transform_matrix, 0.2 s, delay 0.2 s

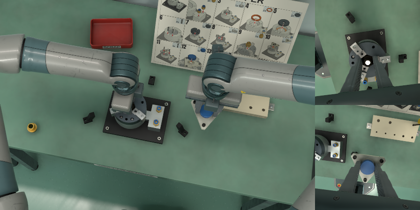R 501 -137 202, 0 0 -100, -8 -100 0, 37. L 517 82 114, 0 0 -100, 100 -8 0, 29. Base. Camera 119 -40 1328, 32 3 -95, 13 -99 1
right matrix: 0.997 -0.076 -0.001 0.501 -0.076 -0.997 0.003 -0.137 -0.001 -0.003 -1.000 0.202; gripper: 0.037
left matrix: 0.076 0.997 0.001 0.517 0.997 -0.076 -0.003 0.082 -0.003 0.001 -1.000 0.114; gripper: 0.029
base: 0.000 0.000 0.000

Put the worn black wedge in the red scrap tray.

right matrix: 0.997 -0.075 -0.001 0.501 -0.075 -0.997 0.003 -0.137 -0.001 -0.003 -1.000 0.202; gripper: 0.000
left matrix: 0.076 0.997 0.002 0.517 0.997 -0.076 -0.004 0.082 -0.004 0.003 -1.000 0.115; gripper: 0.000
